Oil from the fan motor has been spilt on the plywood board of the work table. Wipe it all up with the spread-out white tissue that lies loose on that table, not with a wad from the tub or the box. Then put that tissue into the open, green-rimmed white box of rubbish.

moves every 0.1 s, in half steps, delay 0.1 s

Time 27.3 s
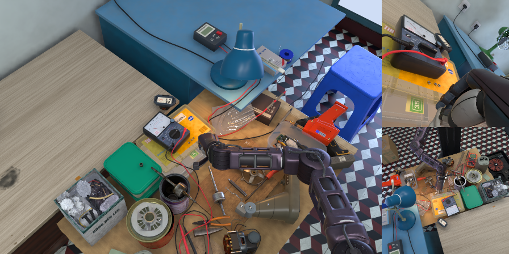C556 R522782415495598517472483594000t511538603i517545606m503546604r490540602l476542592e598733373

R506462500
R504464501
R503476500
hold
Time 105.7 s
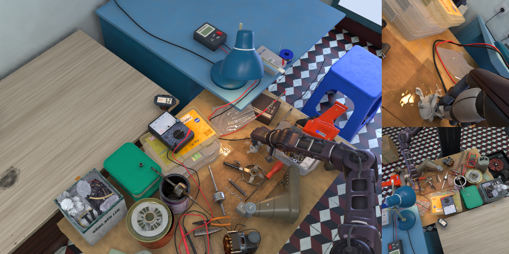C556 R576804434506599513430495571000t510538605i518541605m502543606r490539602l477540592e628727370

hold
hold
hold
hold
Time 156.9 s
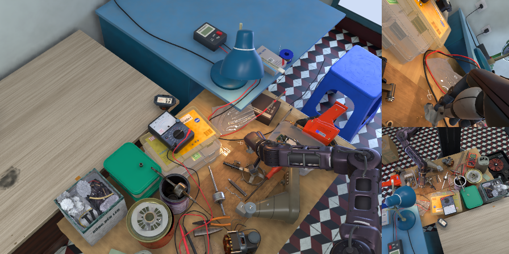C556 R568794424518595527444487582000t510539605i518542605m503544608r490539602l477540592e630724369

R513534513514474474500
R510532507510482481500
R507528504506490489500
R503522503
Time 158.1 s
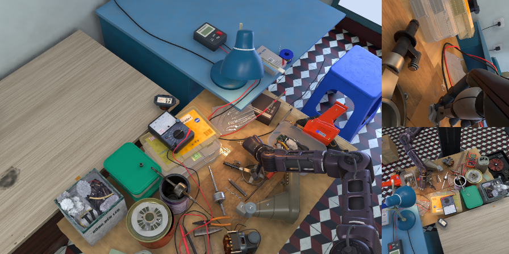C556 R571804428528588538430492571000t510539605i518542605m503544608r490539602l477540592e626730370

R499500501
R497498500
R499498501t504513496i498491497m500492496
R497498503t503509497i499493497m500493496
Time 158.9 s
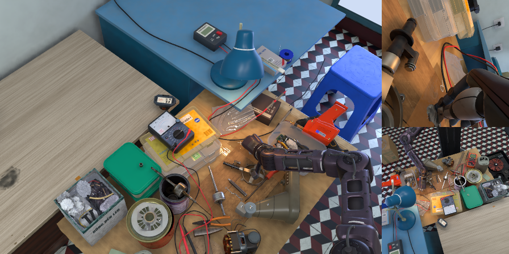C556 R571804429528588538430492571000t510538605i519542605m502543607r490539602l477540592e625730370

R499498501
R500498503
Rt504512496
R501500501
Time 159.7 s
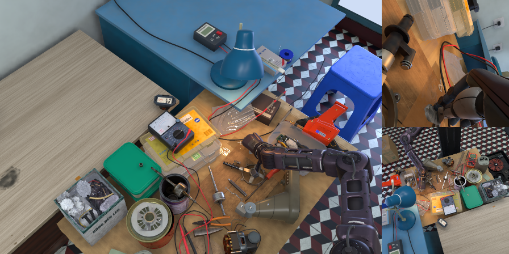C556 R571804430528588538430491571000t510538605i520542605m502543607r490539602l477540592e625730370

R503500503t504516494m501493496
Rt504518493i497489495m501492496
R501498501t504513496i498491496m501493497
R501498501t504514495i499490496
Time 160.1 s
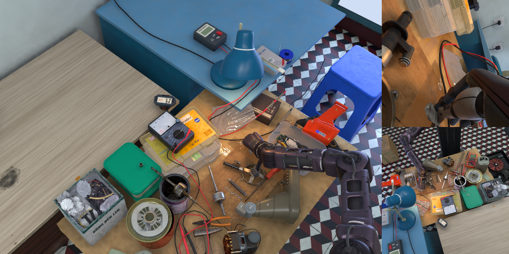C556 R571804431528588538430492571000t510539605i518542605m502543607r490539602l477540592e625730370

R503498503t503509497i499493497m501494497
R503498503
R501500501t503511496i497492497m501494497
R500500503t503510497i498493497
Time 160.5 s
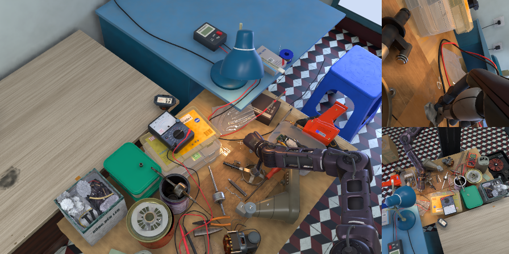C556 R572804432528588538430492571000t510538605i519542605m502543607r490539602l477540592e625730370

R500498503t503511497i498492497
R501498501
R503498503t503512496
hold
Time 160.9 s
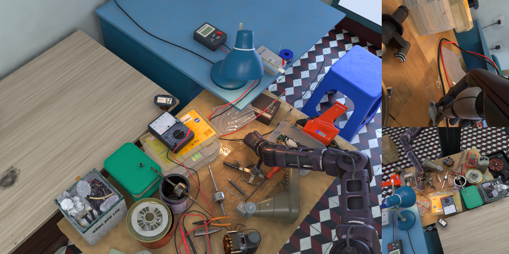C556 R572804433528588538430492571000t510538605i518542605m503543607r490539602l477540592e625730370

R501498501t503512496
R501498501t503513496
R503498503m501493497
Ri499491496
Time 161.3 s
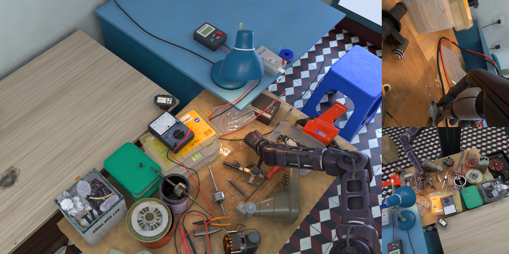C556 R573804433528588538430492571000t510538605i518542605m503543607r490539602l477540592e625730370

Rm501493496
Rt503514495
Rt503514495i498490496
hold
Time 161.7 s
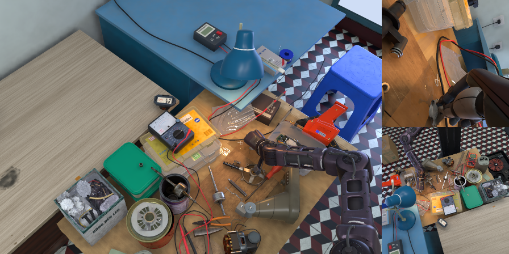C556 R573804434528588538430492571000t511539605i518542605m503543607r490539602l477540592e625730370

Rt503514495
Rt504515495
R500500500
Rt504516494
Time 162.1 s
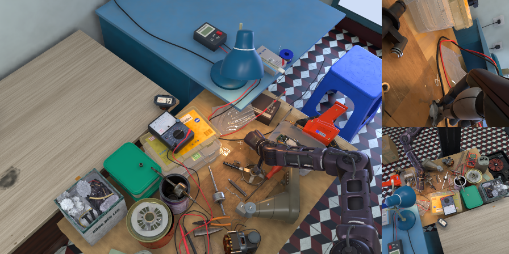C556 R573804434528588538430492571000t510538605i517543606m503543607r490539602l477540592e625730370

R501498501i500489495
R501498501m501492496
R503498503i499489495
R501500501t502515495i497491496
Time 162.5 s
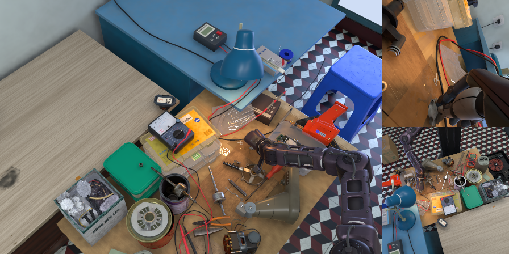C556 R573804434528588538430491571000t512539605i521541605m504543607r490539602l477540592e625730370

R503500503t502516494i496490496m500492496
Rt502517493
R503500503t502518493m500492496
R500502503t502516494m500494496
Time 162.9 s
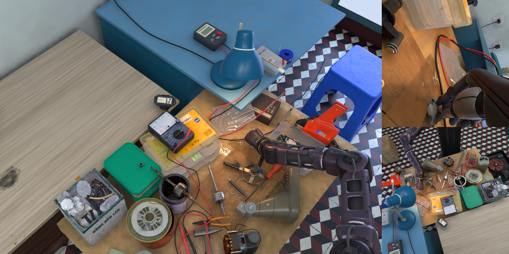C556 R574803435528588538430492571000t512539605i521541605m503542607r490539602l477540592e625730370

R501502504t502517493m501493496
R500500503t503518493
R499500504
hold
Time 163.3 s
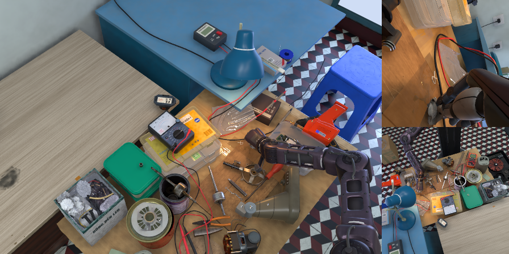C556 R574803436528588538430492571000t512539605i522541605m504541606r490539602l477540592e625730370

R496502501
R496502501
R496502501
R496502501
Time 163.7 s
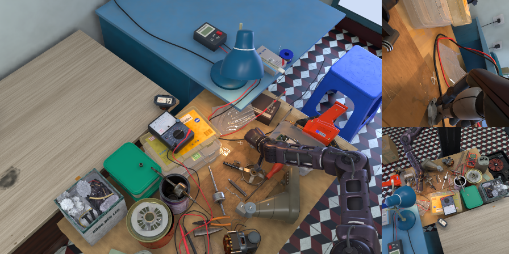C556 R573804436528588538430491571000t512538605i522541605m504541606r490539602l477540592e624730370

R496502501
R494502503
hold
R494502500e492496503
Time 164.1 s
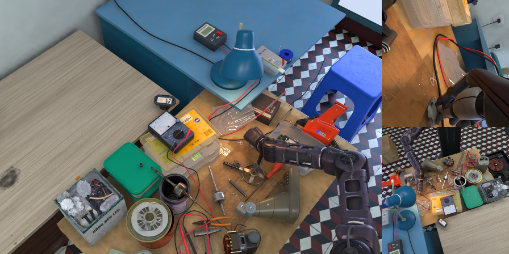C556 R573804437528588538430492571000t512538605i522541605m504541606r490539602l477540592e623731370

R494502500
R494502500
R496502499t502516494i495491496m500494497
R494502497t502517494
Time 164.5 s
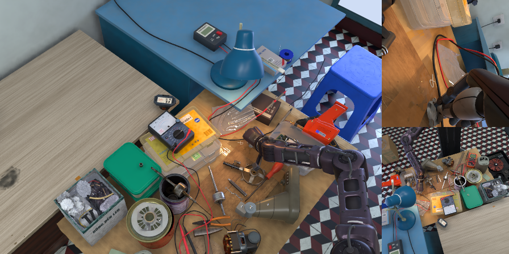C556 R572804437528588538430491571000t512538605i521541605m504541606r490539602l477540592e622730371

R494500497t502518493i496490495m500493496
R496500496t503515495i497490496m501494497
Rt503517493i497489495
R497500494i497488495m501493496
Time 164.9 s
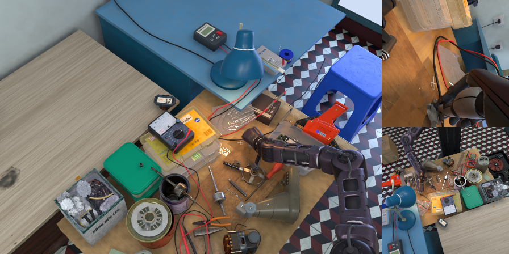C556 R571804437528588538430492571000t511539605i518543606m503542607r490539602l477540592e622730371

Rt502513496i499490496m500494497
R497500494t502511496
R496502496t502513495
R496500496t502512496m501496498
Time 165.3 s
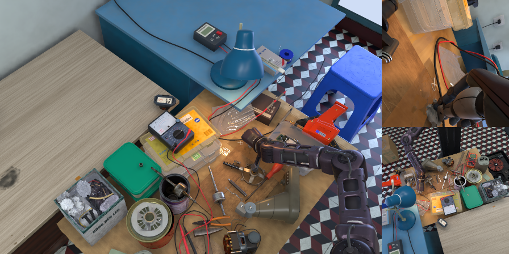C556 R571804436528588538430492571000t511539605i520542606m502541606r490539602l477540592e622730371

Rt502510497i498492497
R496498496t502509497
hold
R496500496
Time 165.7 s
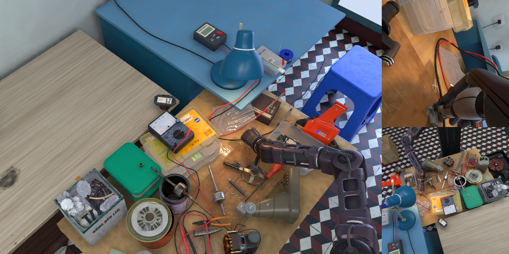C556 R570804436528588538430492571000t511539605i519542606m502541607r490539602l477540592e622730371

R497500494
R497498494
R497498494
hold
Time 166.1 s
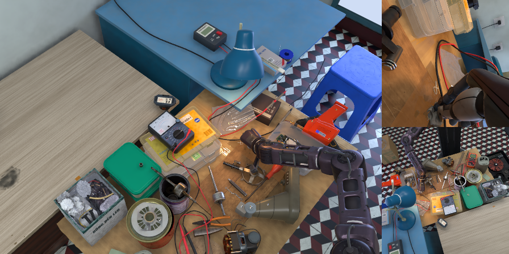C556 R569804435528588538430492571000t511538605i519542606m502542607r490539602l477540592e622730371

R497500497
R496498496
hold
R496498496
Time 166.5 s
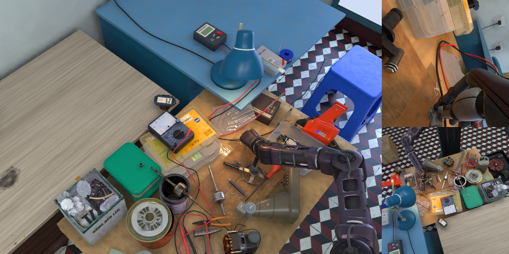C556 R569804434528588538430492571000t511538605i519542606m502542607r490539602l477540592e622730371

R496500496
Rt502510497
R499498496
hold
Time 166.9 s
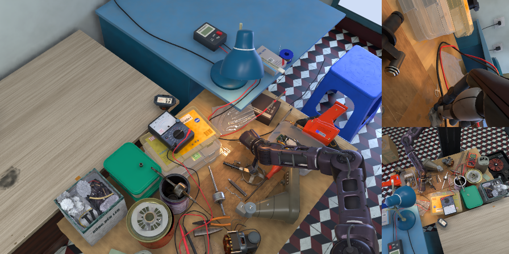C556 R568804434528588538430492571000t511538605i519542606m502542607r490539602l477540592e621731371

hold
hold
hold
hold
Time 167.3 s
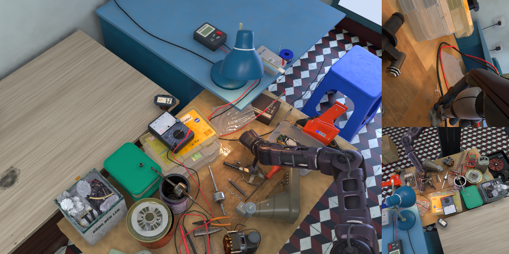C556 R568804434528588538430492571000t511539605i519542606m502542607r490539602l477540592e622731371

R497500497
R496498496t502511497
R497498494
R497498494t502509497
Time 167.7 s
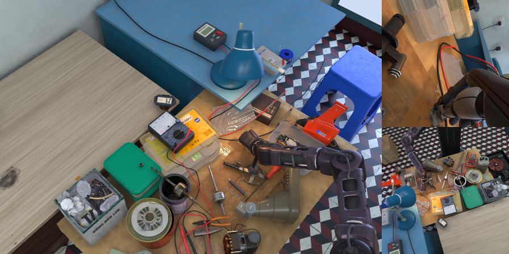C556 R568804433528588538430492571000t511539605i519542606m502542607r490539602l477540592e621731371

R497500494
R497498494t502510497
R499496496497500503500
R507492496490500510500t502509497
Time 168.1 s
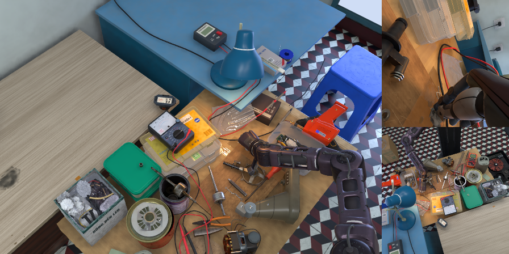C556 R567804433528588538430492571000t511539605i519542606m502542607r490539602l477540592e621731371

R517488494483498517500
R523484494480498520500t502511497
R523482494480498520500
R521482496480496520500t503512496i498491497
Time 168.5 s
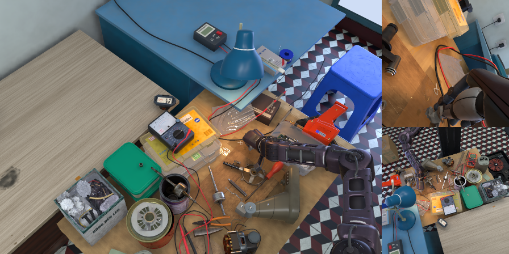C556 R570802432517594528430492571000t511538605i519542606m502542607r490539602l477540592e626727370

R521484496480496520500
R514490497487498513500m501494497
Rt502513496
Rt503514495i497491496
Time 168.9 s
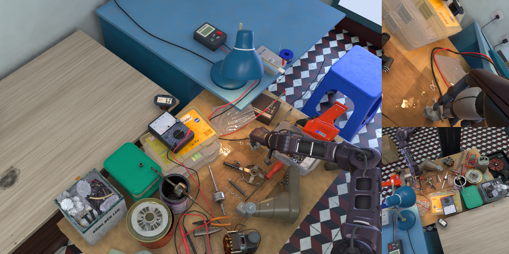C556 R573799431506598518430491571000t511539605i520542606m502542607r490539602l477540592e631723369

Ri497490496
hold
Rt503514495
hold
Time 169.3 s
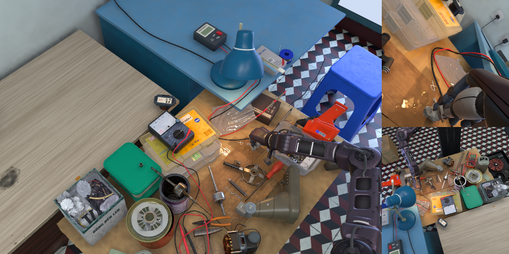C556 R573799431507598518430492571000t511539605i520542606m502541607r490539602l477540592e631723369

Rt503515495
Rm502494497
Rt503516494
Rm501494496
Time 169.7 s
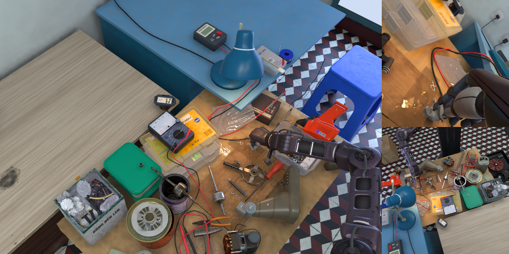C556 R573799431507598518430492571000t512538605i520542606m503542607r490539602l477540592e631723369

hold
Rt502517493i496489495
R500500506494500506500
R502500516487498513500
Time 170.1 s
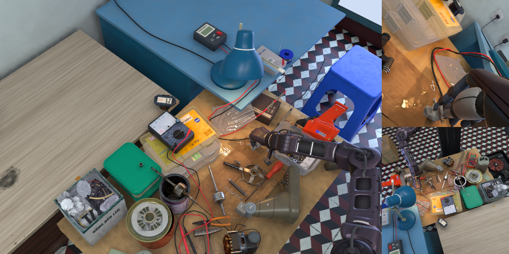C556 R573800431506598518430492571000t511539605i518542606m502542607r490539602l477540592e631723369

R503498525485498519500t504517493i499488495m502492496
R502498527487500519500
R500502523487500519500
R494508509490498513500t503518493
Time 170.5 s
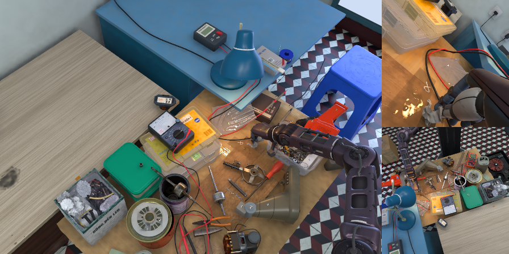C556 R574800436495600508430490571000t511539605i519542606m503542607r490539602l477540592e628723371

R490512493
R487514485
R487514485
R490510487
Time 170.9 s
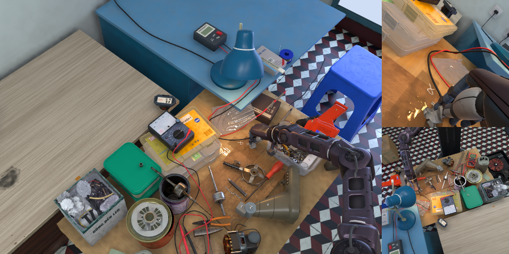C556 R572803435490599505430490571000t512539605i519542606m503542607r490539602l477540592e626727371

R491506489
R494500492
R496498493
R496498493
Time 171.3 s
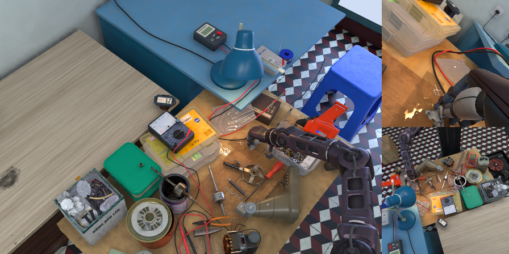C556 R570804433490599505430490571000t511539605i519542606m503542607r490539602l477540592e625727371

R496498493
R496498493
hold
R497498494
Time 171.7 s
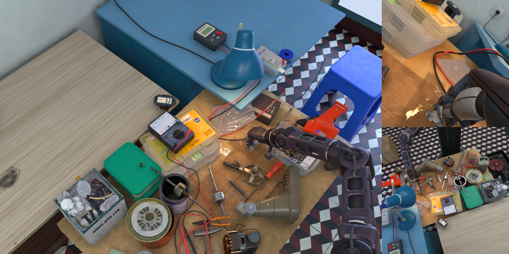C556 R570804433490599505430490571000t511539605i519542606m503542607r490539602l477540592e625727371

R496498493
R496498493
R496498493
hold
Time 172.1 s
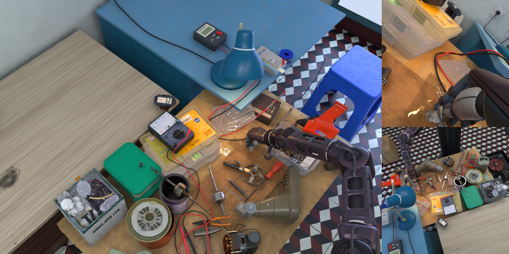C556 R569804432490599505430490571000t512539605i519542606m503542607r490539602l477540592e625726371

R496498493
R496498493
R496498493
R496498493
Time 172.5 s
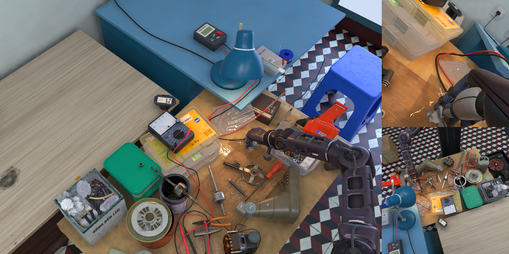C556 R569804431490599505430490571000t511539605i519542606m503542607r490539602l477540592e625726371

hold
R497498494
R496498493
R496498493
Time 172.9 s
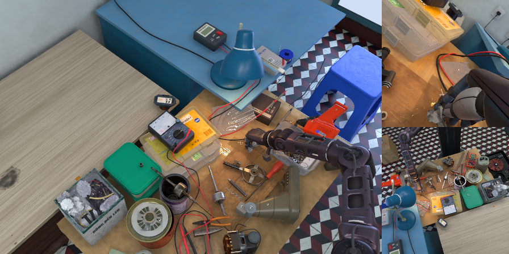C556 R568804431490599505430490571000t511539605i519542606m503542607r490539602l477540592e625725371

R496498493
R497498492
R497498492
hold
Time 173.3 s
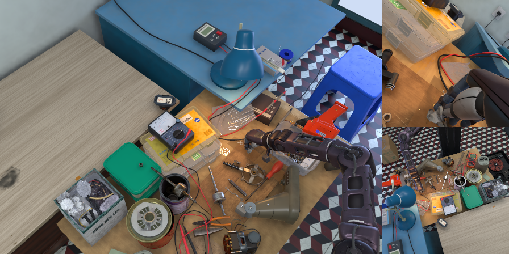C556 R568804430490599505430490571000t511539605i519542606m503542607r490539602l477540592e625725371

R497498494
R497498492
hold
R500498492
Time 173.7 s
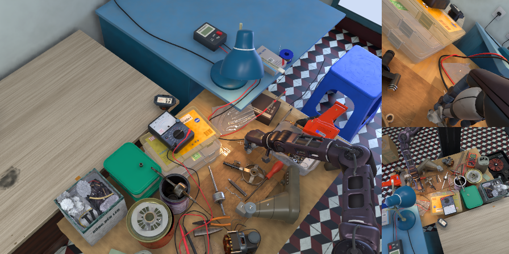C556 R567804429490599505430490571000t511539605i519542606m503542607r490539602l477540592e625724371

R500498492
R500498492
R497498492
R497498492
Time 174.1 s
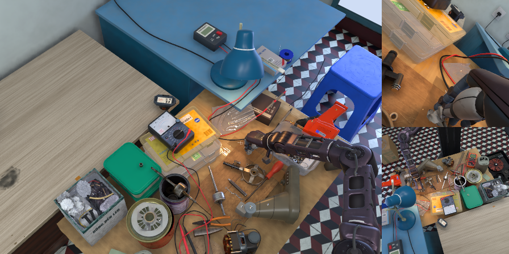C556 R568804428490599505430490571000t511539605i519542606m503542607r490539602l477540592e626724371

R499500493
R500500492
R500498492
R500498492
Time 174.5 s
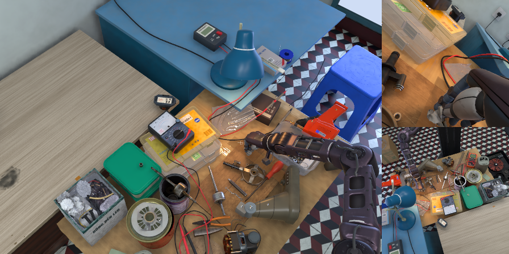C556 R567804427490599505430490571000t511539605i519542606m503542607r490539602l477540592e627724371

hold
R500500492
hold
R500498494
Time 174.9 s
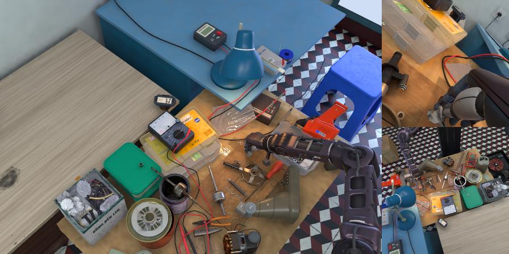C556 R568804426490599505430490571000t511539605i519542606m503542607r490539602l477540592e627724371

hold
hold
hold
hold
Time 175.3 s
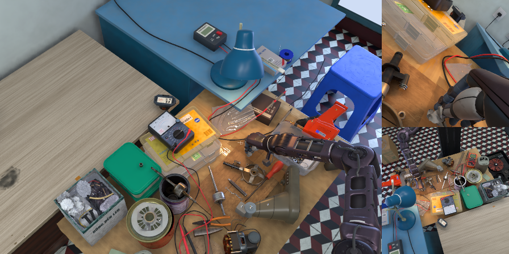C556 R568804426490599505430490571000t511539605i519542606m503542607r490539602l477540592e628724371

R500498494
hold
R500500492
R500500492
